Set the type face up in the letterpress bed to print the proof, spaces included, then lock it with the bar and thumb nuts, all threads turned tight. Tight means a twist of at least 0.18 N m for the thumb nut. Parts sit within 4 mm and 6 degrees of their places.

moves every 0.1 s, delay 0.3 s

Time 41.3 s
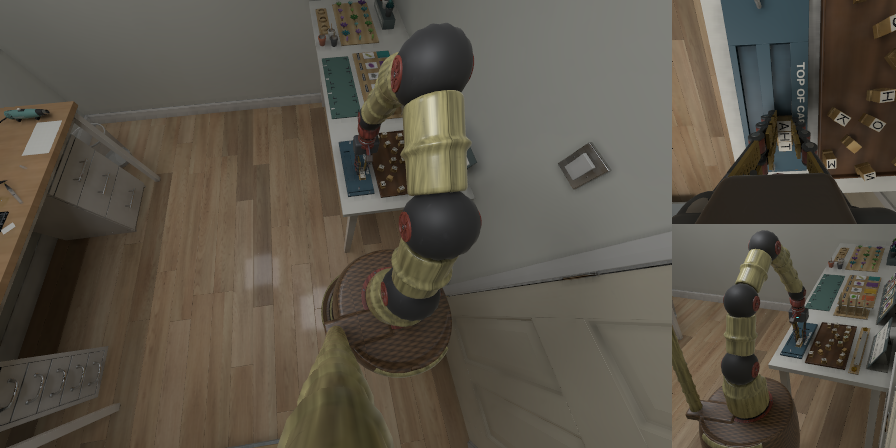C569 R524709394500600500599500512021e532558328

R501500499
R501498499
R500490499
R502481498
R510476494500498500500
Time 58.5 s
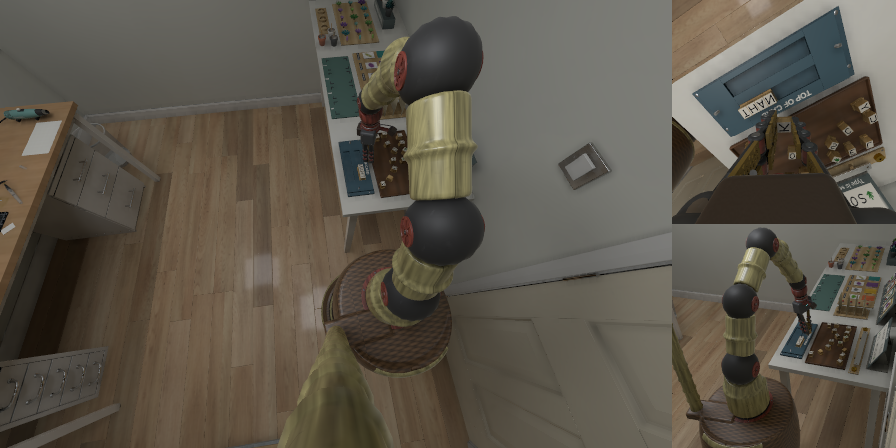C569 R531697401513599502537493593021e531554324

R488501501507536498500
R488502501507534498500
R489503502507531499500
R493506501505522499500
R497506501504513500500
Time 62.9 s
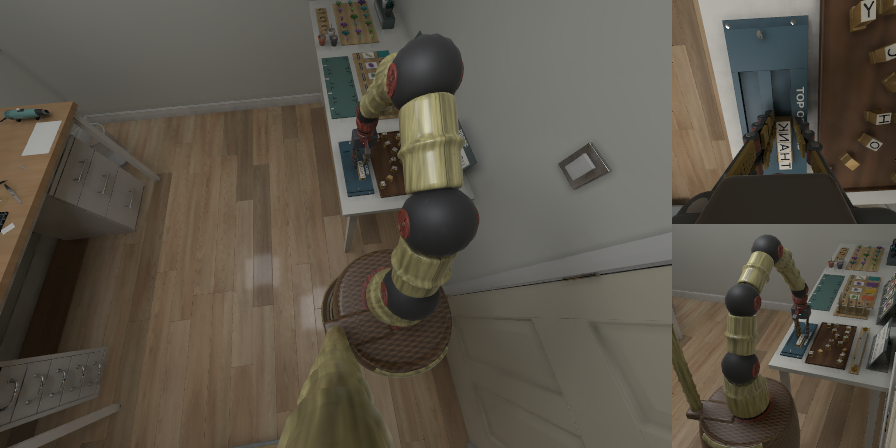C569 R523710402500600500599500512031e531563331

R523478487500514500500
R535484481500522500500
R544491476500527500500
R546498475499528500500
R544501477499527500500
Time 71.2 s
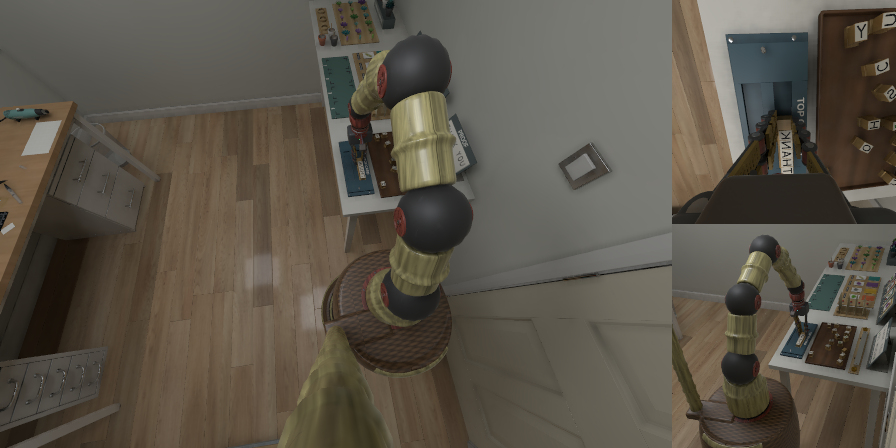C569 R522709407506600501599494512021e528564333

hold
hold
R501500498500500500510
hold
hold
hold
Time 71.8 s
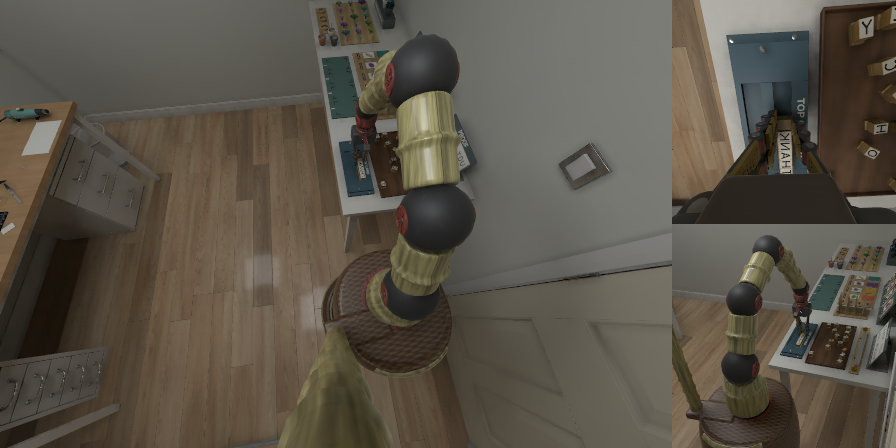C569 R522709407500600500599500512021e531564333

hold
hold
hold
hold
R500494500
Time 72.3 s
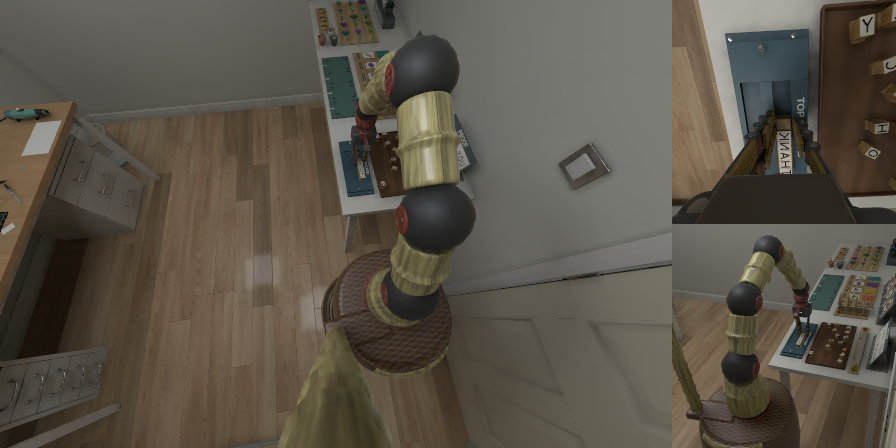C569 R522710406500600500599500512031e531564333

R501486499
R503480502500495500500
R507478508500487500500
R511481515500478500500
R514487521500470500500
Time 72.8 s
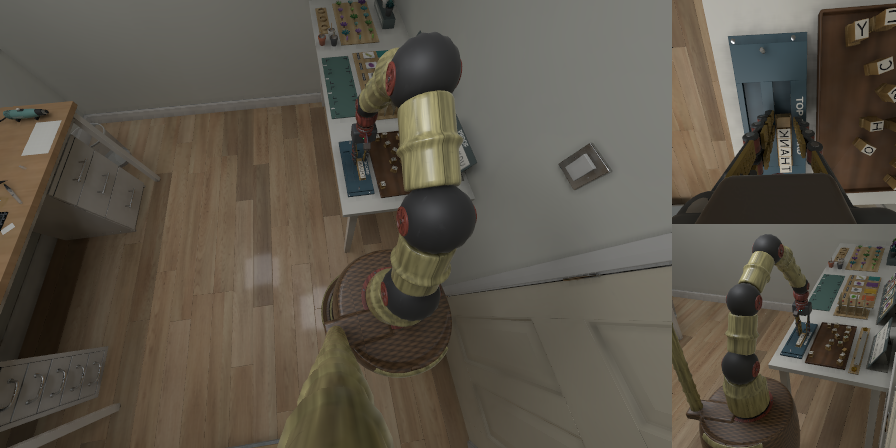C569 R523706406500600500599500513031e531563332

R516493523500466499500
R517496524500465499500
R516496524501465500500
R516497523501465500500
R516498523501465499500
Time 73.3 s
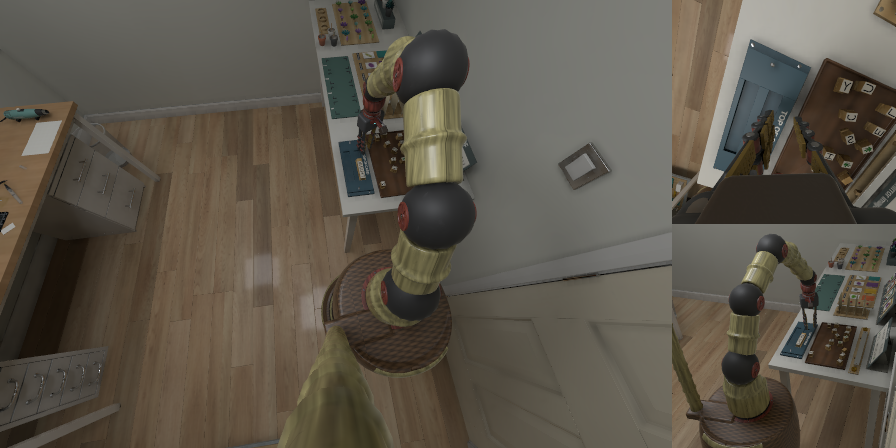C569 R529700417500600500580500559031e534563334

R516499523500464499500
R516501523500465500500
R516502523501466500500
R514503520501468500500
R512504517501473499500
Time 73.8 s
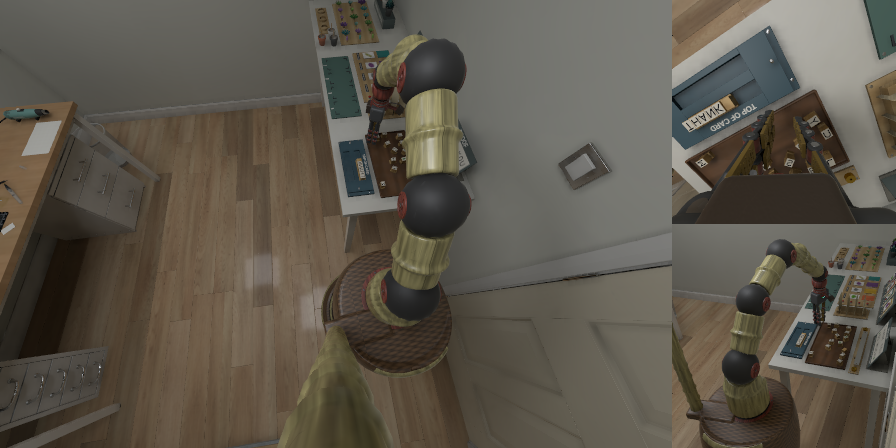C569 R538699430500600499526501597031e539570342

R509505512501480499500
R505507508501486500500
R503505504501492500500
R501502501
hold
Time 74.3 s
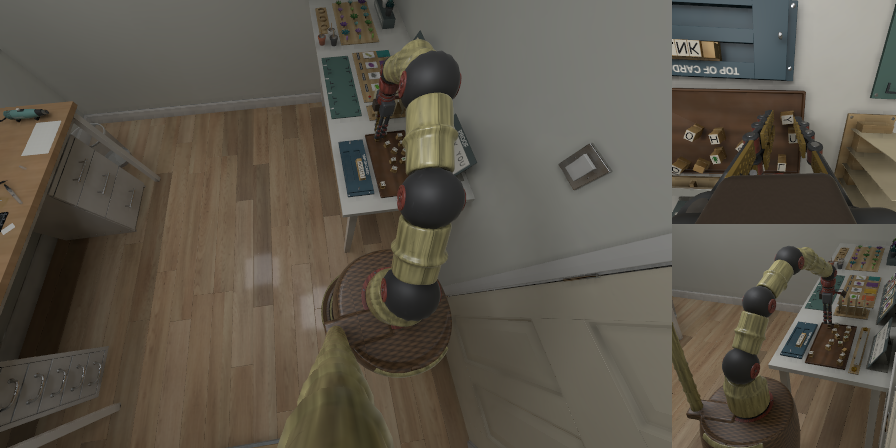C569 R544703440500600500477500597031e542579348

hold
hold
hold
R498498498
hold
hold
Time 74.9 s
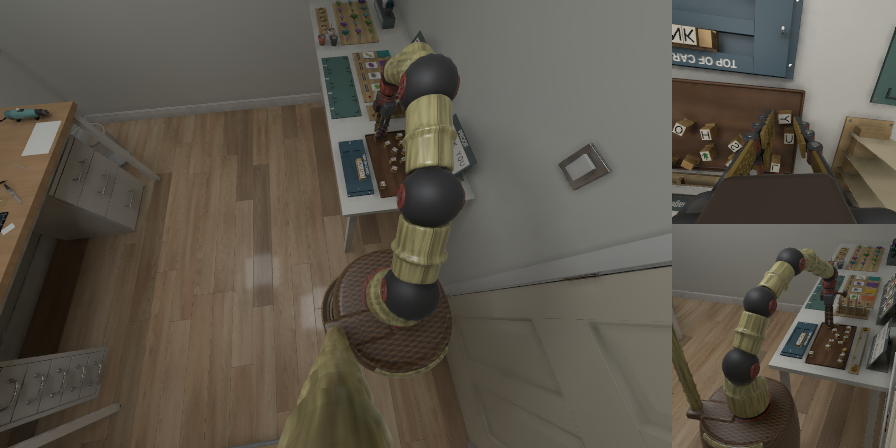C569 R545704441500600500472500596031e543580349

hold
R498501499
R497504499
R497506499
R498507499
R499508499
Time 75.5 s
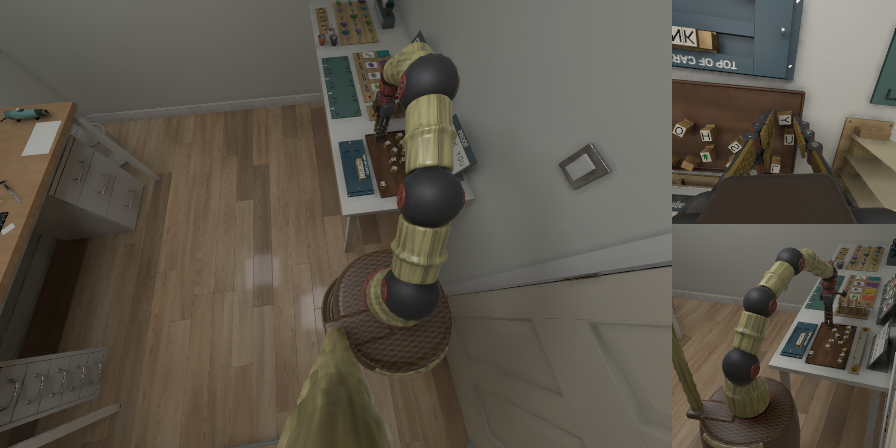C569 R544705441500600500472500596031e542581349

R500507499
R500503499
hold
hold
R500498499500500500485
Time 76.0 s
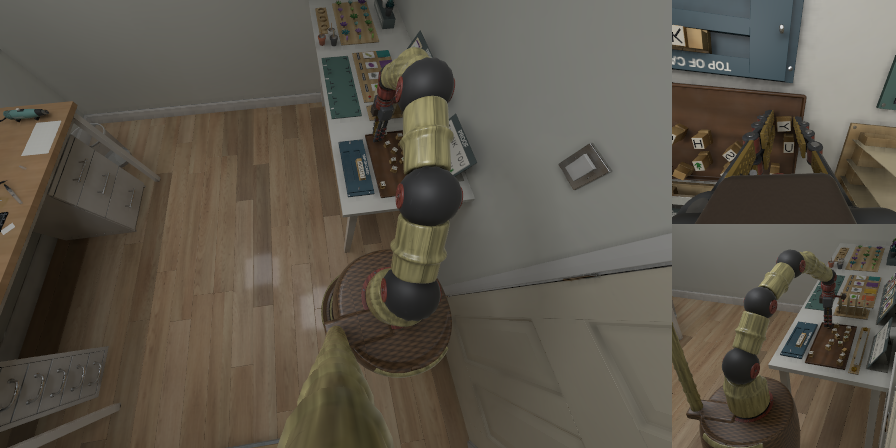C569 R543710441500600500472500596031e542583351

hold
hold
hold
R499498498
hold
hold
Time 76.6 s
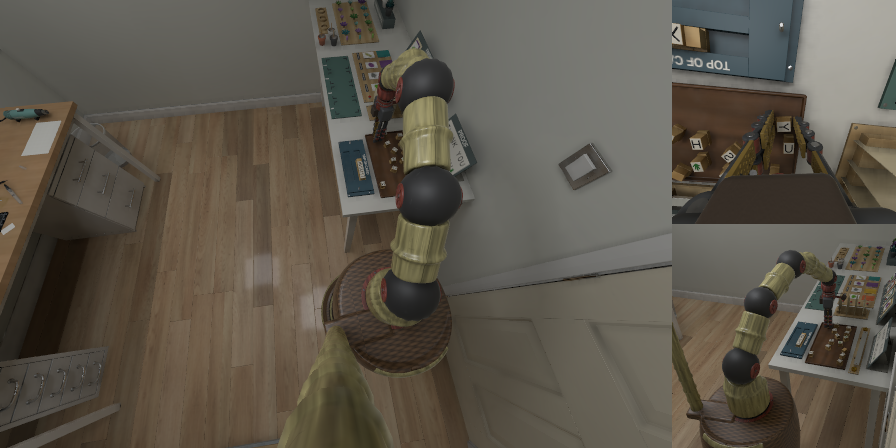C569 R544710441500600500472500596031e542584351

hold
R500497499
R500489499500500500490
R500480499500501500500
R498472497500503500500
R495470493500508499500
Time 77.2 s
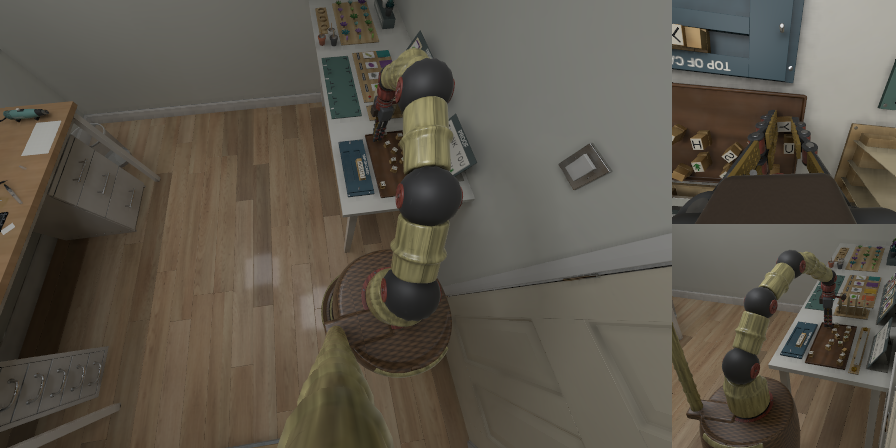C569 R543710441500600500472500596022e542583351

R490476488501518497500
R484485482501529496500
R481492478501535496500
R481494477502536496500
R481496477503537496500
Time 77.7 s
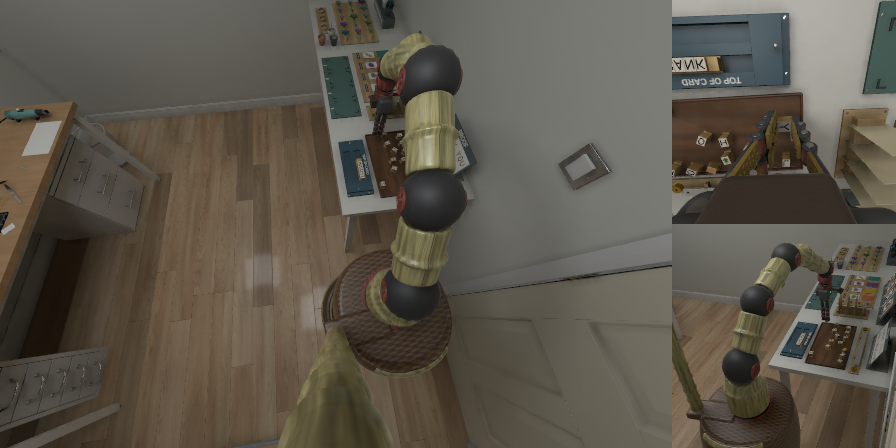C569 R541697437502600501493499600021e540575346

R481497477504537496500
R481498477504537496500
R482499477505537496500
R482501477506537497500
R482502478506536497500
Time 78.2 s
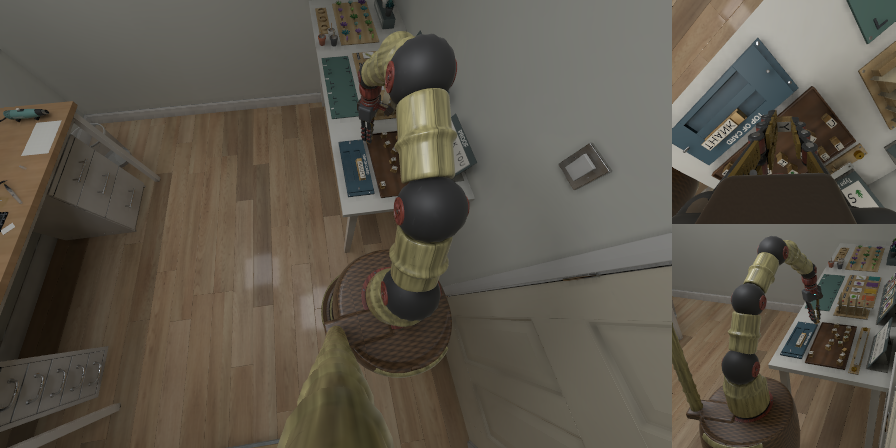C569 R531695426512599502557491581021e532567338

R484503480506532497500
R486504483505528498500
R490506487504520499500
R495506492503513499500
R498504496
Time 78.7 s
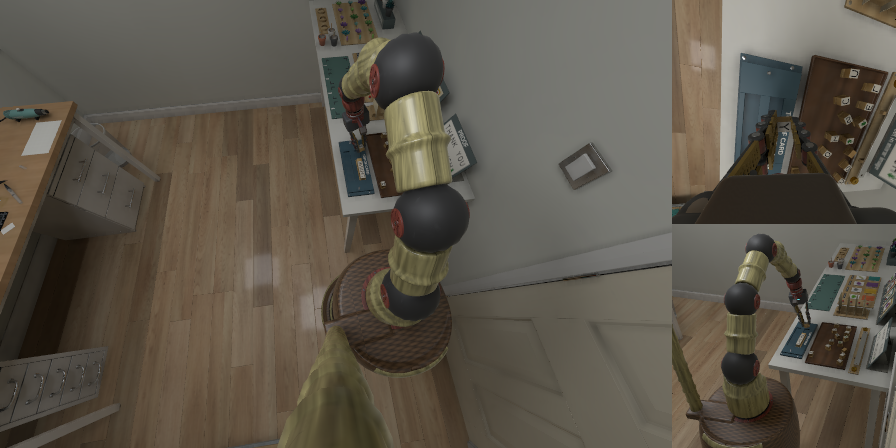C569 R521697414521598503593479529021e525563332

hold
hold
R502498499500501500500
hold
hold
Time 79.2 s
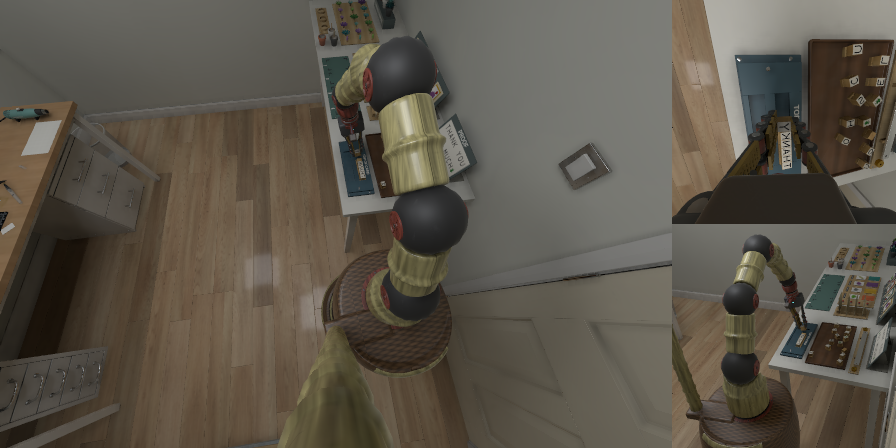C569 R519700412523597503597477513021e522564331

Re499499506
hold
R501501500
R501505501
R502508501
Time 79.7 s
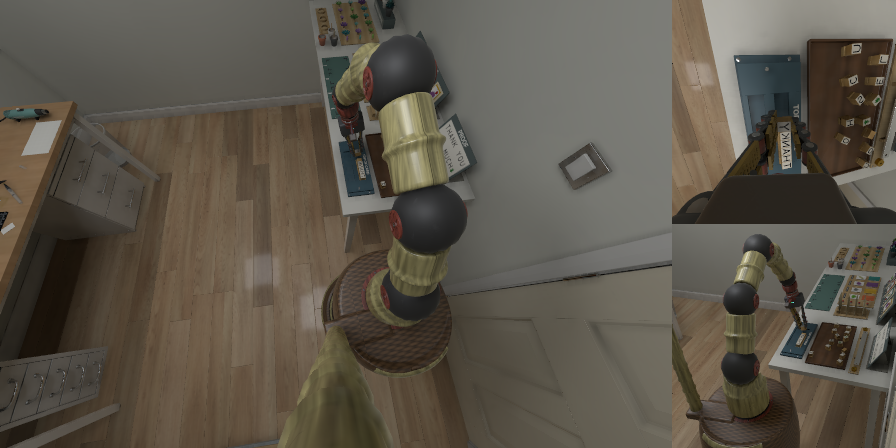C569 R519700412523597503597477512021e522563332

R503509501
R503507500
R503504499
R502502498
R501503498
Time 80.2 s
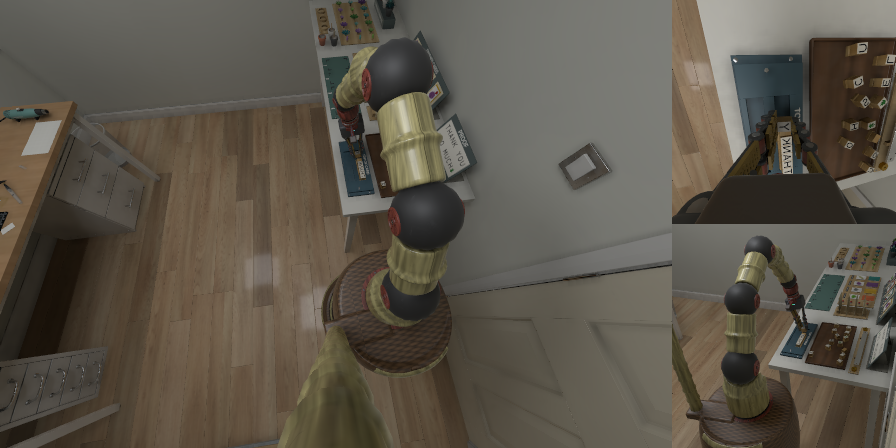C569 R519704412523597502597477512021e522565334

R501503499500500502500
R501502499500500506500
R503501498499500510500
R504501497499500512500
R504503498499500511500
